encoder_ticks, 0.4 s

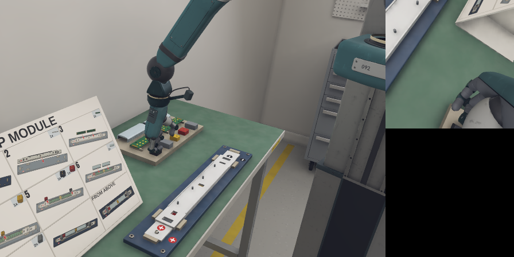R joints 68 79 71 30 -66, 238 -498 77, -60 0 -80, 80 -2 -60, 25, tips 16 19 106, 16 75 107, 6 44 74. Torso joints 936. Base. Camera 962 181 606, -70 -57 -43, -66 75 9
2818,2945,2852,2388,1292,25,16,19,106,16,75,107,6,44,74,936,0,0,2048

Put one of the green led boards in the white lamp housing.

2857,2942,2867,2222,1551,26,16,18,107,16,75,107,6,44,74,936,0,0,2048
